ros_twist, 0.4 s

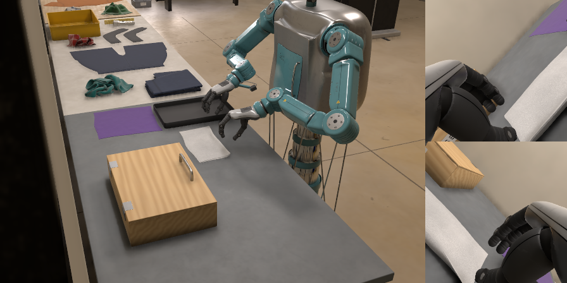R 406 -95 936, 39 8 -92, 90 20 40, 35, tips 15 22 124, 21 72 125, 4 72 125. L 419 123 934, 38 -7 -92, -90 21 -39, 34, tips 15 -22 124, 21 -72 126, 4 -72 125. Base. Camera 991 1511 1736, -30 -82 -48, -94 34 0

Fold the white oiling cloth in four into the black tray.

right_twist: {linear: {x: 0.019, y: 0.020, z: 0.030}, angular: {x: -0.09, y: 0.25, z: 0.53}}
right_gripper: {position: 0.035}
right_thumb: {thumb_x: 0.000, thumb_y: 0.000, thumb_z: 0.000}
right_index: {index_x: 0.000, index_y: 0.000, index_z: 0.000}
right_middle: {middle_x: 0.000, middle_y: 0.000, middle_z: 0.000}
left_twist: {linear: {x: 0.056, y: -0.014, z: 0.031}, angular: {x: 0.07, y: 0.24, z: -0.48}}
left_gripper: {position: 0.034}
left_thumb: {thumb_x: 0.000, thumb_y: 0.000, thumb_z: 0.000}
left_index: {index_x: 0.000, index_y: 0.000, index_z: 0.000}
left_middle: {middle_x: 0.000, middle_y: 0.000, middle_z: 0.000}
cmd_vel: {linear: {x: 0.000, y: 0.000}, angular: {z: 0.000}}
